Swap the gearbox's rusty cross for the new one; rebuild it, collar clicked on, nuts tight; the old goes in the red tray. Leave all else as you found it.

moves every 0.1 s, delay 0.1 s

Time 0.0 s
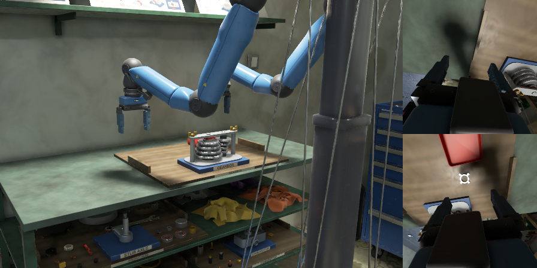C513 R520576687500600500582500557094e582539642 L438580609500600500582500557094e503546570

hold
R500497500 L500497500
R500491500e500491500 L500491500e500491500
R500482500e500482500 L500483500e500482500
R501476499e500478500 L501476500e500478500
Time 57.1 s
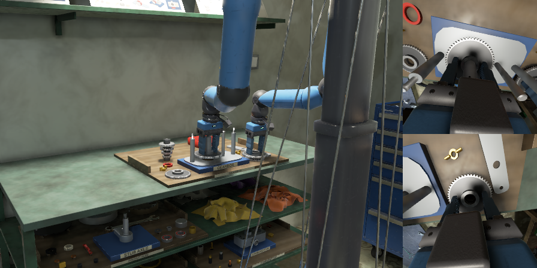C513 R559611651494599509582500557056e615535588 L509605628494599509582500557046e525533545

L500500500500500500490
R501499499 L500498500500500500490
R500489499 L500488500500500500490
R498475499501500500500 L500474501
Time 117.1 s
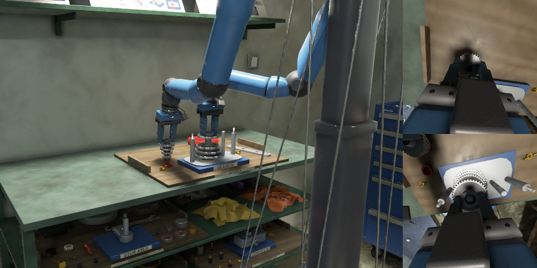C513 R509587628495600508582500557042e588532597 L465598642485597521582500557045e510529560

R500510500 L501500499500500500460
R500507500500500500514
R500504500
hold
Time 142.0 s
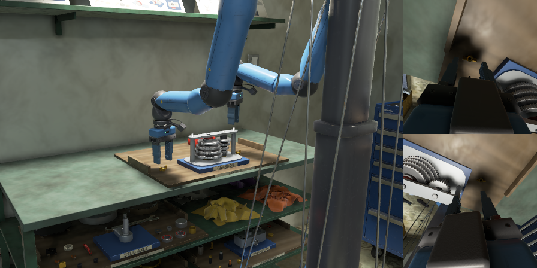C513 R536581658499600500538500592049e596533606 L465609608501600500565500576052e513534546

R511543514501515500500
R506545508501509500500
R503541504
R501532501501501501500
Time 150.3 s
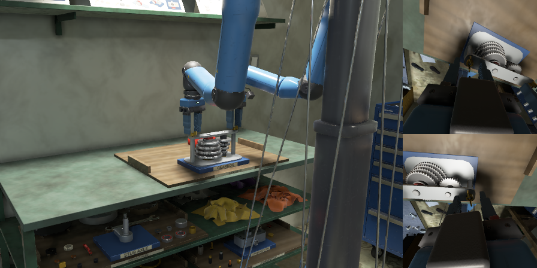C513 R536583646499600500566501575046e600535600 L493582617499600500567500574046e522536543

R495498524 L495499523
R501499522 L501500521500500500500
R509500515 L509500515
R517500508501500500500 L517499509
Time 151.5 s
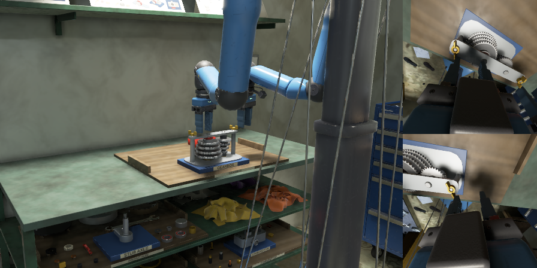C513 R546582648499600501560500580045e606537596 L504582619500600501561500579045e524536542

R479500499 L478500499
R476500506 L477500507
R478500514 L479500515
R482500520 L482500520
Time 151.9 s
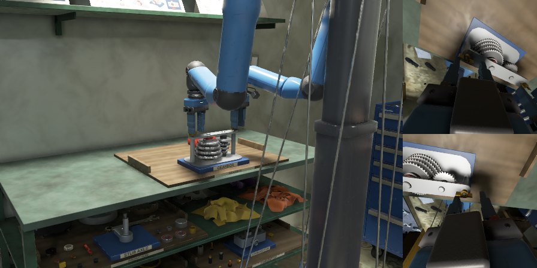C513 R538582647500600500559500580046e601536599 L496582617500600500561500579045e522536543

R491500522 L491500522
R500500520 L501500520
R510499515 L511499515
R517499509 L518499509
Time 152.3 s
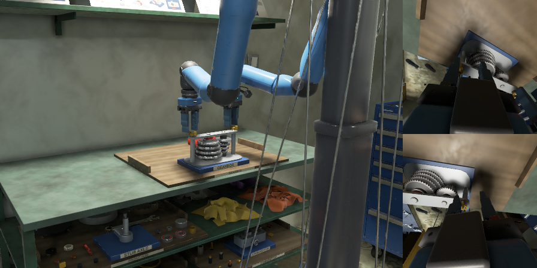C513 R533583656500600500559500580046e595533605 L491583626500600499561500579046e519533552

R523500501 L522499500
R524500493 L523500492
R522500486 L521500485
R517500481 L517500480
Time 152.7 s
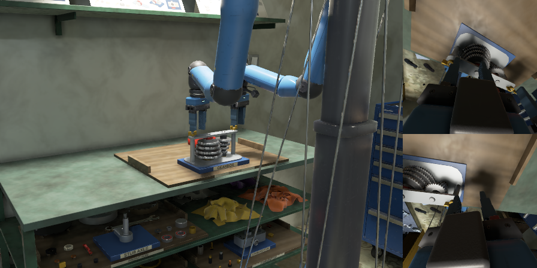C513 R542583657499600500560501580046e600535602 L499582627499600500561500579046e521534551

R509500479 L509500479
R500500479 L500500480
R490500484 L490500485
R483500490 L483501490
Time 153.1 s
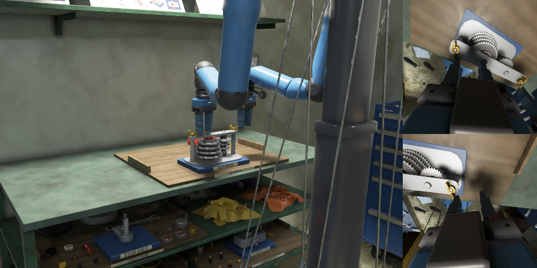C513 R547583649499600501560500580046e606537596 L504582620499600500561500579045e524536542

R479500499 L478501499
R476500506 L476500507
R478500514 L478500514
R482500520 L483500520
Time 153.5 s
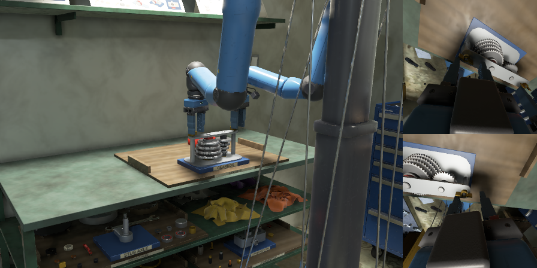C513 R539583647500600500560500580046e601536599 L496583618500600500561500579045e522536544

R491500521 L492500522
R500499520 L501500520
R510499516 L511499515
R517500509 L518499509
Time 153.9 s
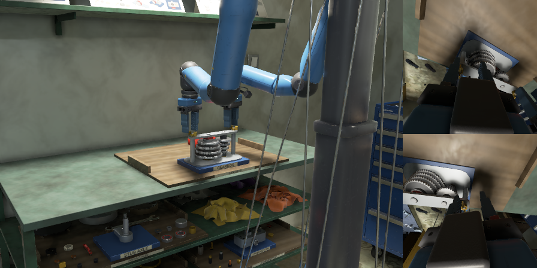C513 R533583656500600500559500580046e595533605 L491583626500600500561500579046e519533552

R522500501 L522499500
R524500493 L523499492
R522500485 L521499485
R518499480 L517500480
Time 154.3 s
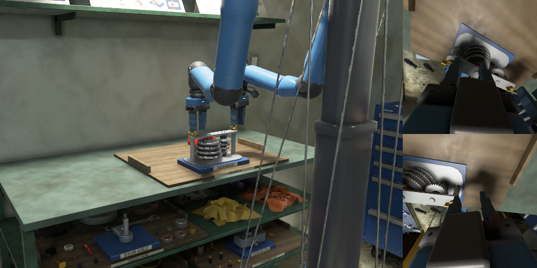C513 R542583657499600500560501580046e600535602 L499583627500600500561500579046e521534551

R509499479 L509500479
R500500480 L500500480
R490500485 L490500484
R483500490 L483500490
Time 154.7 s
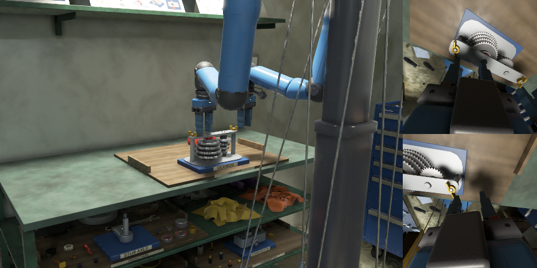C513 R547583648499600501560500580045e606537596 L504583619500600501561500579045e524536542

R478500498 L478500499
R476500506 L476500507
R478499514 L478500515
R482499520 L483500520
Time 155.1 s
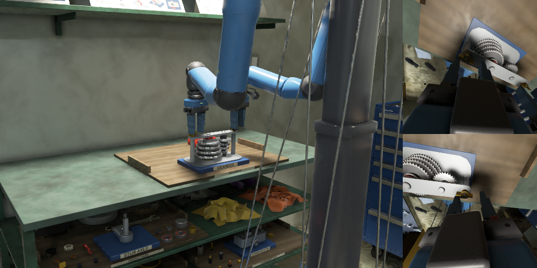C513 R538583647500600500559500580046e601536599 L496583617500600500561500579045e522536543

R492500522 L492500521
R501500520 L501500520
R510499515 L510499515
R517499509 L517498509
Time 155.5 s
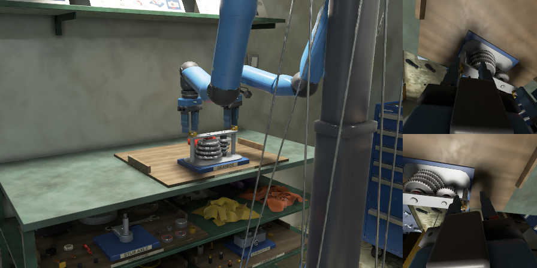C513 R533583656500600500559500580046e595533605 L491583626500600500561500579046e519533552

R522500501 L522499500
R523499494 L523499494
R516494494 L515495494
R505491495 L505490495
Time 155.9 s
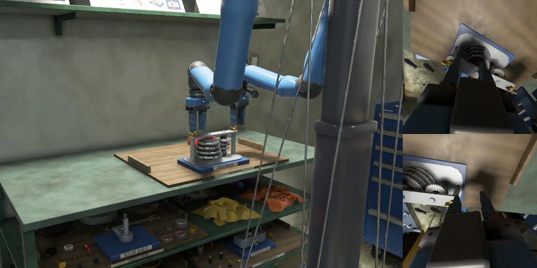C513 R542583657499600500560500580046e600535603 L499583627499600500561500579046e521534551

R491493487 L492492487
R481497477 L482497477
R481500477 L480501477
R486501482 L485502482
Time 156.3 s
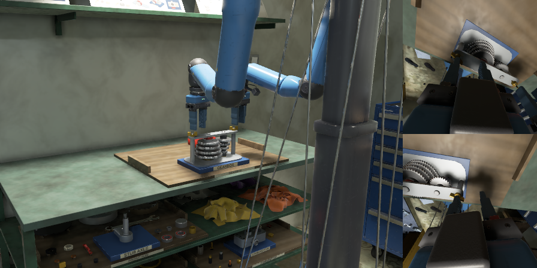C513 R540580651499600500560500580046e600535601 L497580621500600500561500579046e522535547

R494501490 L493501491
hold
R501500501
hold
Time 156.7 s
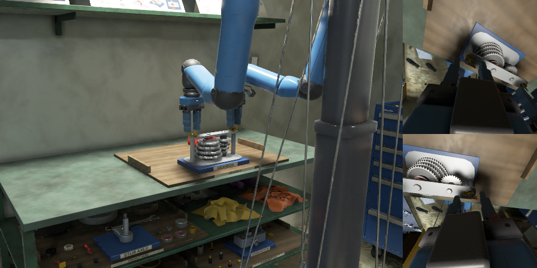C513 R536581646500600500560500580046e600535599 L493580616500600500561500579046e521536543

hold
hold
L499500499
R499500499 L499500499
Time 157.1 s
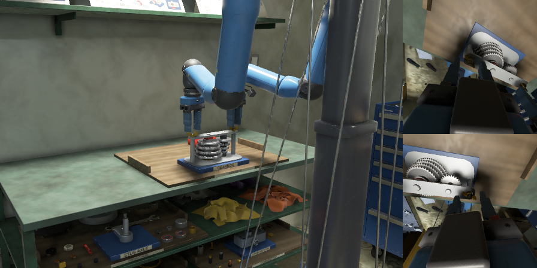C513 R536581646499600500560500580046e600535599 L493580617500600500561500579046e522536543

hold
hold
hold
hold
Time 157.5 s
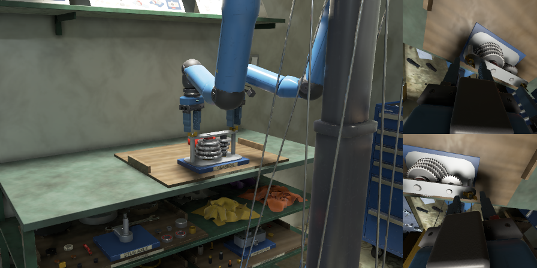C513 R536581646499600500560500580046e599535599 L493580617500600500561500579046e521536543

R500503500500479500500 L500503500500481500500
R501507500500458500500 L501507500500463500500
R501509500500452500500 L501509501500457500500
R501508500500453500500 L500509501500458500500
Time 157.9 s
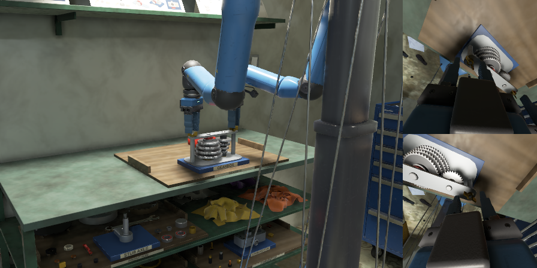C513 R536582646499600500531500595046e600535599 L493582617500600500537500593046e522536543

R500506500500461500500 L500506500500465500500
R500504500501472500460 L500503500500475500460
R500502500501485500460 L500502500500487500460
R500500499500496500460 L500500500500496500460
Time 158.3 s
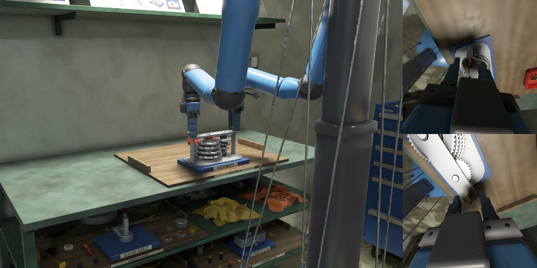C513 R536585646500600500473500596046e600535599 L493585617500600500484500599046e522536543

L500500499500499500463
R500499500500500500470
L500500500
hold
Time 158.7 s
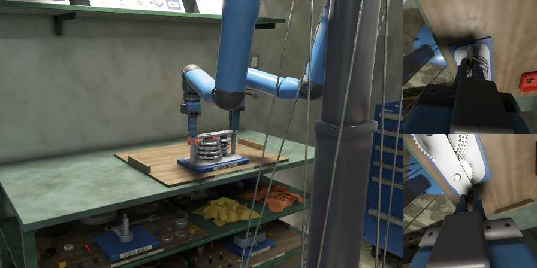C513 R536585646500600500469500595016e600535599 L493585617500600500480500598016e522536543

hold
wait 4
R500500500500504500500 L500500500500504500500
R500500500500522500500 L500500500500522500500
R500500500500542500500 L500500500500541500500
